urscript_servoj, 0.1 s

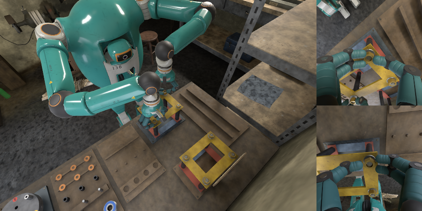R joints 80 34 -52 86 75 -103 155, 500 -74 132, 0 0 -100, -4 -100 0, 23, tips 0 -21 130, 12 19 130, -12 19 131. L joints 93 47 -75 110 -90 86 132, 402 67 134, 0 0 -100, 66 76 0, 11, tips 0 15 128, 12 -13 129, -12 -13 130. Torso joints 476. Base. Camera 794 -251 705, -49 34 -80, 62 79 -5
servoj([1.3896, 0.6006, -0.9151, 1.5037, 1.3039, -1.8018, 2.7021]) # right
rq_move(209) # right
set_thumb([0.000, -0.021, 0.130]) # right
set_index([0.012, 0.019, 0.130]) # right
set_middle([-0.012, 0.019, 0.131]) # right
servoj([1.6237, 0.8184, -1.3160, 1.9279, -1.5625, 1.4924, 2.3045]) # left
rq_move(232) # left
set_thumb([0.000, 0.015, 0.128]) # left
set_index([0.012, -0.013, 0.129]) # left
set_middle([-0.012, -0.013, 0.130]) # left
set_torso([0.476])
set_base([0.000, 0.000, 0.0000])

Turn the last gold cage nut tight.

servoj([1.4195, 0.6227, -0.9614, 1.5067, 1.3410, -1.7667, 2.2256]) # right
set_index([0.012, 0.018, 0.130]) # right
set_middle([-0.012, 0.018, 0.131]) # right
servoj([1.6245, 0.8144, -1.3140, 1.9280, -1.5665, 1.5013, 1.8130]) # left
rq_move(255) # left
set_thumb([0.000, 0.012, 0.127]) # left
set_index([0.012, -0.011, 0.128]) # left
set_middle([-0.012, -0.010, 0.129]) # left
